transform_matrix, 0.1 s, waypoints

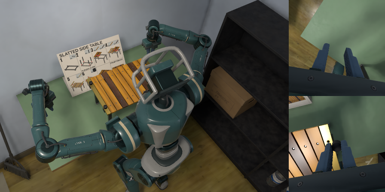R 432 -288 277, 1 0 -100, -14 -99 0, 19. L 420 408 274, -1 1 -100, 36 -93 -1, 32. Base. Camera -384 540 1416, 41 -42 -81, -64 -77 7
right matrix: 0.990 -0.142 0.008 0.432 -0.142 -0.990 -0.004 -0.288 0.009 0.003 -1.000 0.277; gripper: 0.019
left matrix: 0.932 0.361 -0.005 0.420 0.361 -0.932 0.006 0.408 -0.003 -0.007 -1.000 0.274; gripper: 0.032
base: 0.000 0.000 0.000

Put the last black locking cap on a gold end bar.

right matrix: 0.990 -0.143 0.006 0.427 -0.143 -0.990 -0.002 -0.263 0.006 0.001 -1.000 0.280; gripper: 0.000
left matrix: 0.932 0.361 -0.005 0.420 0.361 -0.932 0.005 0.408 -0.003 -0.007 -1.000 0.274
